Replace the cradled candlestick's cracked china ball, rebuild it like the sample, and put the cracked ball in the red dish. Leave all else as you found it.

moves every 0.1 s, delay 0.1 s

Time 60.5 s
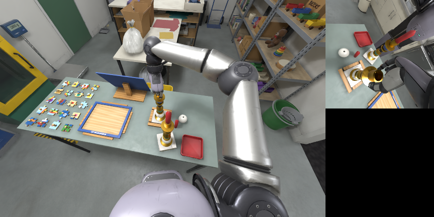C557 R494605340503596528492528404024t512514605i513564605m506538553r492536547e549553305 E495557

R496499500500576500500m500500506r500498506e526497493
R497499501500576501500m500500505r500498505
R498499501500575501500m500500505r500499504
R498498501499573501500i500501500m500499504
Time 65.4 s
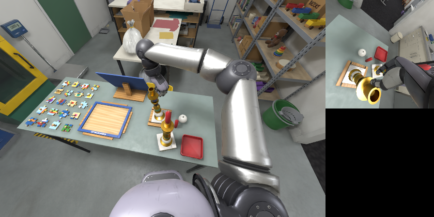C557 R494604340478596516576527440009t512523605i513552605m505536562r492534556e545552305 E495557

Rt498497500
hold
R499499499t499498500
R501499498501501500500t499498500
R503500498501502500500t499499500
R504500497
R504500497501503500500t499499501
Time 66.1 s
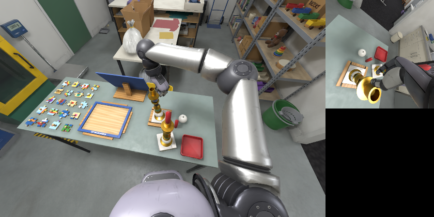C557 R495604339478596517575527440007t512524604i513552605m505536562r492534556e546552305 E495557

R504499497
R504499497500503500500
R504499497
R505500497500502499500
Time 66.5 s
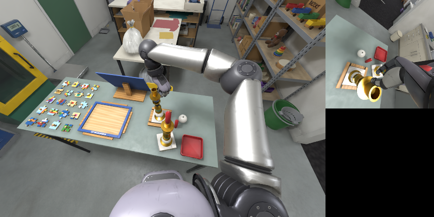C557 R497604339478596517573528438005t513527605i513552605m505536562r492534556e548552305 E495557

R505500496500502499500
R505500496501503499500t497497500
R504499496501503500500
R504499496
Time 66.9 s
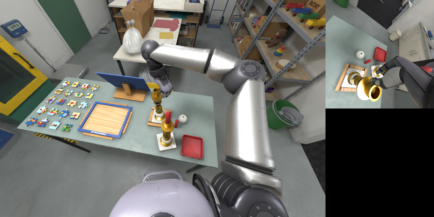C557 R499604338480596518572527436005t514527605i513552605m505536562r492534556e550551304 E495557

R504499496500502500500t496496500
R504499496500502500500
R504499496500503500500
R504499496
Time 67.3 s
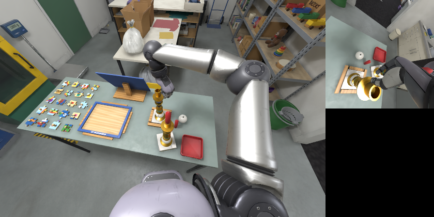C557 R501605338480596519570528434006t514526604i513552605m505536562r492534556e552551303 E495557

R504499496501503500500
R504499496t496497500
R504499496501502500500t495497500
R504499497500502500500t497498500
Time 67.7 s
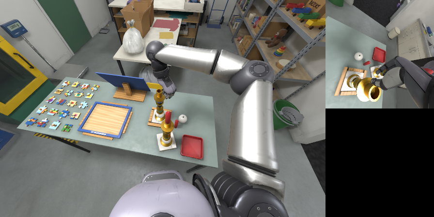C557 R503605337480596520568528432007t511524604i513552605m505536562r492534556e555551303 E495557

R504500497500502499500
R504500498500502499500t502502500
Rt503503500
hold
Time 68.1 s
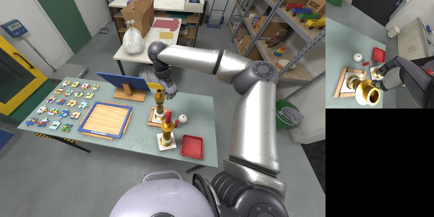C557 R504605336481596521567528431008t510524604i513552605m505536562r492534556e556551303 E495557

hold
R499499499
Rt501500500
Rt501499500i500501500
R499496499500505500500t501495500i500505500
R500490498500513500500t500495500
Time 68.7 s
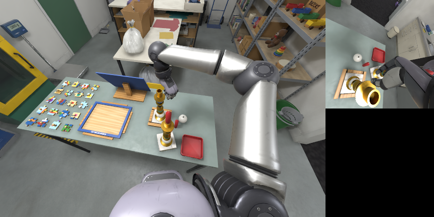C557 R504605336482596521567528431006t513526604i513553605m505536562r492534556e556551303 E495557

R499483498500527501500e502496498
R498477498500542501500e502491496
R494478499500556501500e499486495
R489482501500567500500e499486495
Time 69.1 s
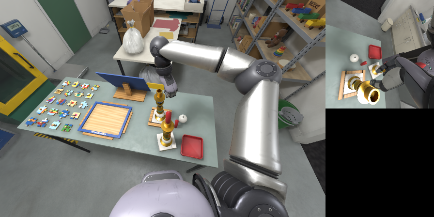C557 R504600336488596526542528414013t512521604i513557605m505536562r492534556e556548301 E495557

R484489503499574500500
R481494505499577500500
R481497506500578500500
R481499506500578500500e509492493
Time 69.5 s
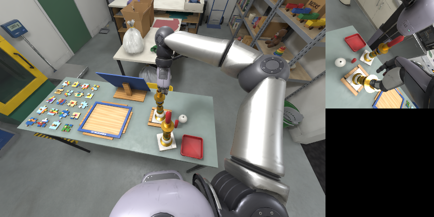C557 R501596338510596526467528410013t512521604i513557605m505536562r492534556e556545300 E495557

R481500506500577501500
R482500506500575501500
R484500506500564501500
R488500505500550501500
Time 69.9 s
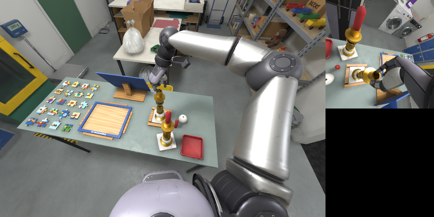C557 R496596339527596510411529464013t512521604i513557605m505536562r492534556e559540297 E495557

R492500503500532501500
hold
hold
hold
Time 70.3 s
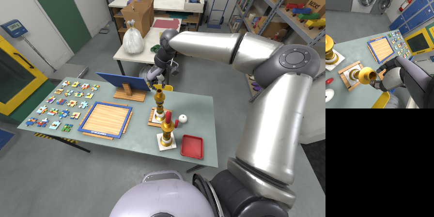C557 R493597340528596500404528498013t512521604i513557605m505536562r492534556e559538295 E495557

R499499499500501500500
hold
hold
R499500499t500499500i499501500
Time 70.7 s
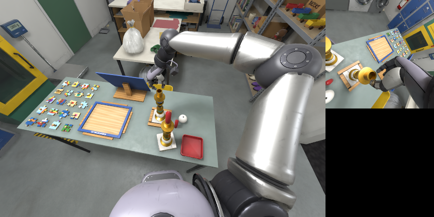C557 R493596340528596500404528499013t512521604i513557605m505536562r492534556e559538295 E495557

R499503499500501500500t500491500i499509500
R499506499500502500500
R499509498500504500500t500493500i500507500
R500511498500505500500
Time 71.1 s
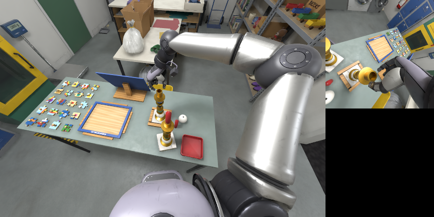C557 R493598340528596499404528501025t512513604i512565605m505536562r492534556e559538295 E495557

R500512499500506500500
R500513500500507500500
R499514500500507500500
R499512499501507500500
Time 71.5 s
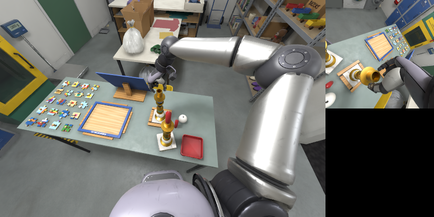C557 R494602340528596497404528508026t512513604i513566605m505536562r492534556e559538296 E495557

R499508499
hold
R499501499500501500500
hold
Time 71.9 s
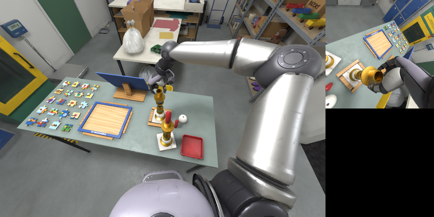C557 R494605340527596496405528512026t512513604i513566605m505536562r492534556e559538296 E495557

hold
Rt500505500i500496500
Rt500513500i500488500
Ri500488500
Rt500502500i500498500
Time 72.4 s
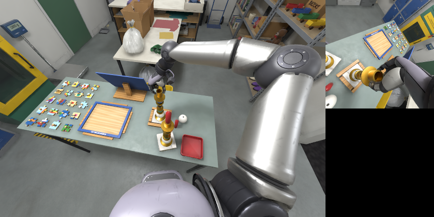C557 R493605340527596496405528512017t512519605i512560606m505536562r492534556e559538296 E495557

Rt501505498i501496498m500500499r500500499
Rt501510497i501491497m500500497r500500497
R499500499500499500500t501512497i501489497
R499499499500494500500t501513497i501488497m500500497
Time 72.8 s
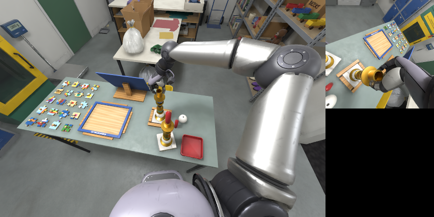C557 R493605340527596496405527512016t513519604i512559605m505536560r492534553e559538296 E495557

R499499498500487500500t501513497m500500497r500500498
R499499498500473500500r500500498
R499499497500460500500m500500497r500500498e496519512
R499499497500449499500
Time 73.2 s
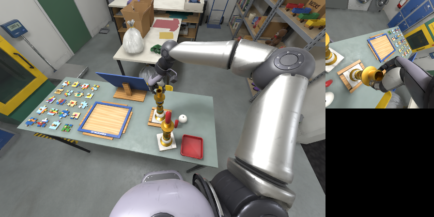C557 R494605340527596503404527489016t515519604i512559605m505536557r492534551e559541297 E495557

R499499496500443499500t497513497m500500498r500500498
R500499497500440500500
R500500497500439500500t495512497m500501498r500500498
R501499498500438500500e481514510
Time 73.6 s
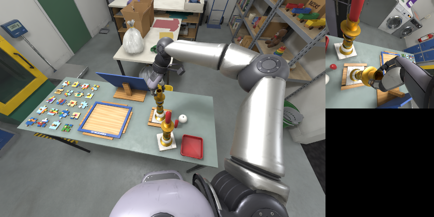C557 R494605340520596519430528435015t517520604i512559605m505537554r492534549e554547302 E495557

R500500499500438500500
R500500500500438499500t493510497i503488497m500501499r500501499
R500500501500438499500i502488498
R500500500500440499500t496507498
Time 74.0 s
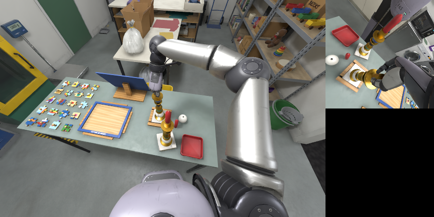C557 R494604340504596528486528405004t513527602i514549603m505538553r492534548e548549304 E495557

R500500499500444500500t501507499r500501499
R499499498500455500500t501507499i500497500e492502502
R498499497500466500500t500507498i500497499
R498497498500480499500t498506498i500497499r499501500
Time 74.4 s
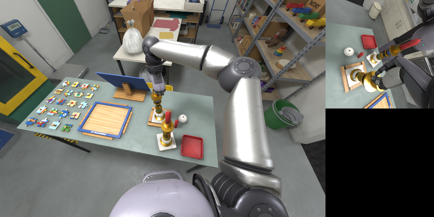C557 R494604340489596525537528411000t516533602i514545602m505538553r492535547e545550304 E495557

Rt496493503i498508503m500499505r500499504
Rm500499510r500498508
Rt495490503m500499509r500498508
Rt495492502
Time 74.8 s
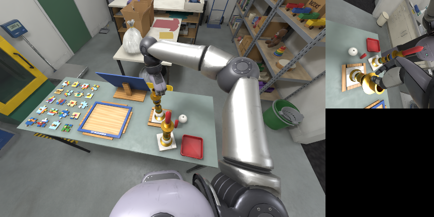C557 R494604340487596524545527415003t515528604i513552605m505537561r492534554e545550305 E495557

R498499499501500500500t495493501
Rt495494501
hold
hold
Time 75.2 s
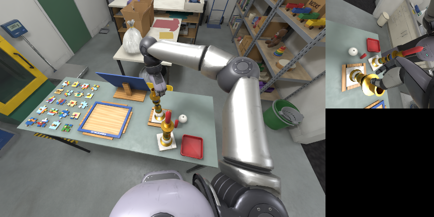C557 R494604340487596524545527415008t513524605i513552605m505537562r491534556e545550305 E495557

R499499499500500500500
Rt497498500
R500499499
R501500498t497499499
R503500498t497500499
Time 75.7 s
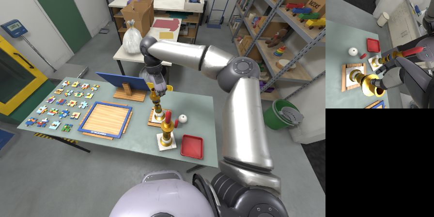C557 R495604340487596524545527415008t512524605i513552605m505537562r491534556e545550304 E495557

R504500497
R504499497
R504499497t497500500
R504499497
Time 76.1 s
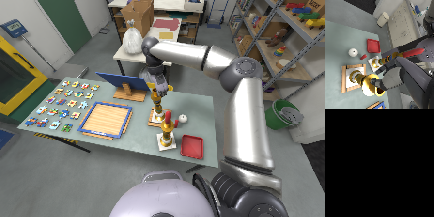C557 R496604339487596524545527415007t513524604i513552605m505537562r491534556e547550304 E495557

R505499497
R505499496t497500500
R505498496
R505498496t496500500
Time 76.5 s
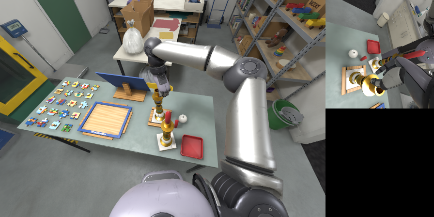C557 R499604339487596524545527415007t513525605i513552605m505537562r491534556e549549303 E495557

R505499497
R504499497t496500500
R504499497
R504499497
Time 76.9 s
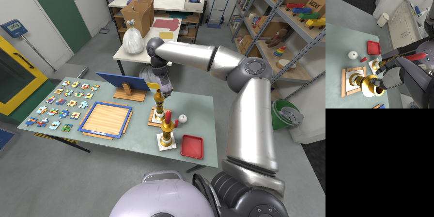C557 R501604338487596524545527415006t512526605i513552605m505537562r491534556e551549303 E495557

R505499497t497500499
R504495497501505499500
R503491498500512500500t501500500
R502484498500523500500t503500500
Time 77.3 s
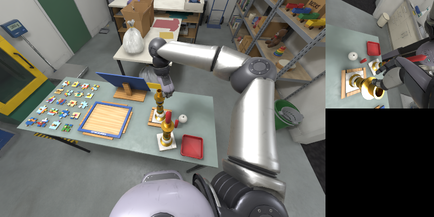C557 R503603338488596525543528414006t509526604i513552605m505537562r491534556e553548302 E495557

R502479498500534500500
R499479499500546500500e508494495
R496482499500556500500e509494495
R492488500500564500500e510495495
